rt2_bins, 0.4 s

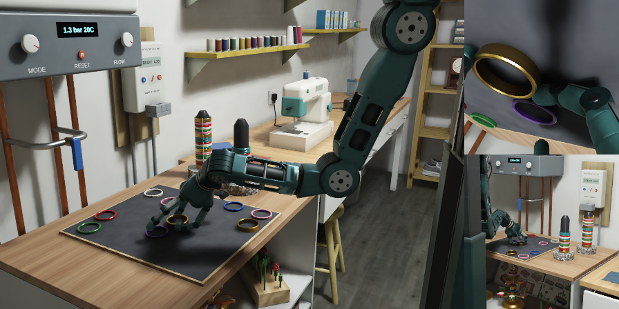R 582 27 16, 48 8 -87, -33 94 -10, 87, tips 0 -71 152, -1 0 145, -73 42 153. Base. Camera 224 960 523, 21 -93 -30, -98 -22 0

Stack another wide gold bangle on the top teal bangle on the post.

0 128 127 136 128 128 128 130 128 128 128 128 128 128 128 128 128 128 128 128
